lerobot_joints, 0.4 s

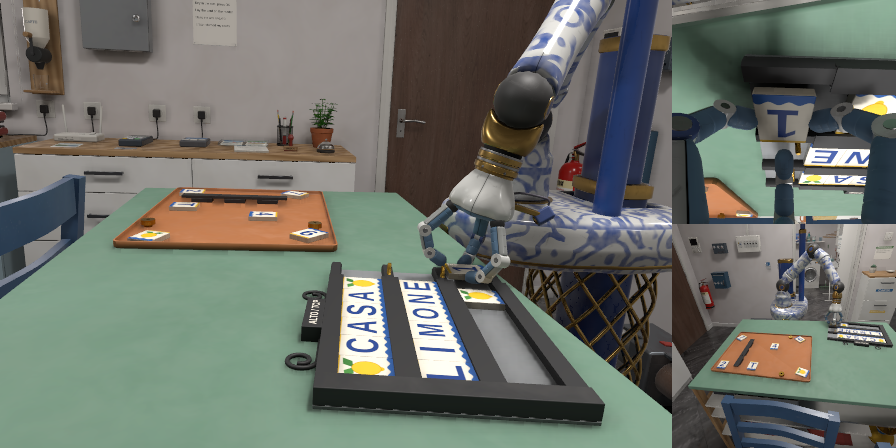R joints -91 39 -36 105 12 37 0, 331 397 20, 26 -4 -96, 59 80 12, 44, tips 0 -33 134, 27 16 133, -22 13 130. Torso joints 545. Base. Camera 593 1081 259, -12 -96 -24, -99 12 4
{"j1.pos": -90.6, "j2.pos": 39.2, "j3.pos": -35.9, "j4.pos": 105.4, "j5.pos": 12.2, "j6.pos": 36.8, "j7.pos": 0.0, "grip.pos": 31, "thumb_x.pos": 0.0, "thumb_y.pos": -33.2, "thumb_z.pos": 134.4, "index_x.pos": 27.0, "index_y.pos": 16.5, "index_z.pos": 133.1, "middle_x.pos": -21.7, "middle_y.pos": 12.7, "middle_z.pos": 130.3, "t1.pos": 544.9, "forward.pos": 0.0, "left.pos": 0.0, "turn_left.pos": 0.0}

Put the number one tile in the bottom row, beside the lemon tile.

{"j1.pos": -89.7, "j2.pos": 40.1, "j3.pos": -34.8, "j4.pos": 105.7, "j5.pos": 12.8, "j6.pos": 35.5, "j7.pos": -0.6, "grip.pos": 29, "thumb_x.pos": 0.0, "thumb_y.pos": -32.2, "thumb_z.pos": 134.5, "index_x.pos": 26.0, "index_y.pos": 15.5, "index_z.pos": 133.1, "middle_x.pos": -21.5, "middle_y.pos": 12.6, "middle_z.pos": 130.1, "t1.pos": 545.0, "forward.pos": 0.0, "left.pos": 0.0, "turn_left.pos": 0.0}
